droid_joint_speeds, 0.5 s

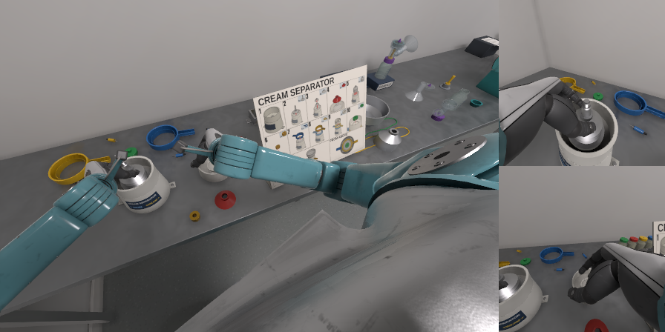R joints 27 30 -42 132 -3 -94 106, 474 -143 175, 44 43 -79, 70 -71 0, 22, tips 15 21 124, 15 72 125, 6 44 75. L joints 59 23 -75 98 6 -71 125, 581 29 139, 39 -52 -76, -82 -57 -3, 22, tips 15 -21 124, 15 -73 126, 6 -43 74. Torso joints 342. Base. Head -37 53. Camera 115 -45 590, 48 -36 -80, -61 -79 0

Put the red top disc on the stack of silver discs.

[-0.09, 0.04, -0.01, 0.09, -0.07, -0.05, 0.03, 0.73, 0.000, -0.007, 0.000, 0.000, 0.006, 0.000, 0.000, 0.000, 0.000, 0.01, 0.09, 0.03, 0.16, 0.04, -0.08, -0.02, 0.77, 0.000, 0.000, 0.000, 0.000, 0.000, 0.000, 0.000, 0.000, 0.000, 0.000, 0.000, 0.000, 0.000, 0.00, 0.00]
